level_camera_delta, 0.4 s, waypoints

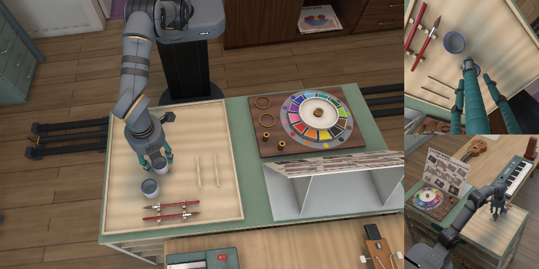R -199 809 374, 0 100 0, -100 0 6, 64. Base. Camera 880, -6 87 50, 100 7 0

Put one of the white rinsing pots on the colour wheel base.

R501515500500500500460 B500500500
